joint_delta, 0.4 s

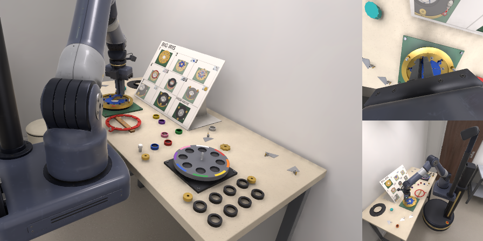R joints -54 51 69 -4 54 26, 401 449 55, 10 5 -99, 51 -86 1, 8. Torso joints 488. Base. Camera -108 -571 468, 59 68 -43, 78 -62 9

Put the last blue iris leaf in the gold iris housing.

R501502497500502498492 B500500500
